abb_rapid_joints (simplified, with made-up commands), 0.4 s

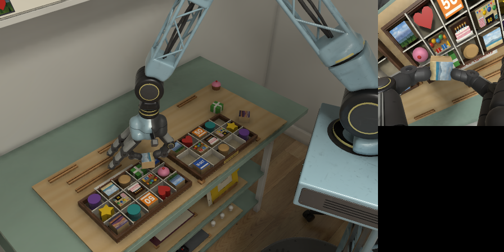R joints 1 39 14 117 -19 23 -9, 643 117 107, 5 4 -100, 81 59 7, 34, tips 0 -30 158, 30 115 165, 0 27 161, -30 115 165. Torso joints 558. Base. Camera 170 917 987, 30 -72 -63, -92 -40 2
MoveAbsJ [0.9,39.2,14.0,116.6,-18.7,22.6,-9.2], v10, fine, tool0;
g_MoveTo 33.7;
Set_thumb [0.0,-29.5,157.9];
Set_index [30.3,115.5,164.7];
Set_middle [0.0,27.4,160.7];
Set_ring [-30.3,115.3,164.6];
Set_torso [558.0];
Set_base [0.0,0.0,0.0];

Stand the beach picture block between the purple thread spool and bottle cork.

MoveAbsJ [4.6,34.2,8.1,128.2,-14.4,14.8,-2.0], v300, fine, tool0;
g_MoveTo 30.2;
Set_thumb [0.0,-27.6,156.8];
Set_index [30.3,114.6,165.0];
Set_middle [0.0,25.4,160.0];
Set_ring [-30.3,115.7,164.2];
Set_base [0.2,0.0,0.0];
